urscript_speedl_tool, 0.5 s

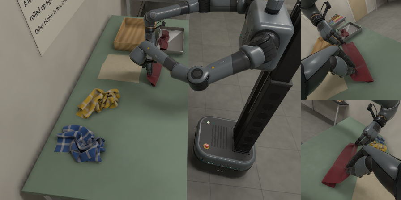R 29 872 1230, 17 99 -2, -18 2 -98, 0, tips 16 37 125, 24 50 125, 6 48 125, -14 43 56. L 3 881 1056, 17 99 -1, -16 2 -99, 0, tips 16 -37 124, 24 -51 125, 6 -48 125, -14 -43 57. Base. Camera 963, 1 73 68, 100 -1 0

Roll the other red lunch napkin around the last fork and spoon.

speedl(in_tool([-0.033, 0.001, 0.032, 0.00, 0.00, 0.00]), a=5) # right
rq_move(255) # right
set_thumb([0.000, 0.000, 0.000]) # right
set_index([0.000, 0.000, 0.000]) # right
set_middle([0.000, 0.000, 0.000]) # right
set_ring([0.000, 0.000, 0.000]) # right
speedl(in_tool([-0.028, 0.001, 0.027, 0.00, 0.00, 0.00]), a=5) # left
rq_move(255) # left
set_thumb([0.000, 0.000, 0.000]) # left
set_index([0.000, 0.000, 0.000]) # left
set_middle([0.000, 0.000, 0.000]) # left
set_ring([0.000, 0.000, 0.000]) # left
set_base([0.000, 0.000, 0.000])
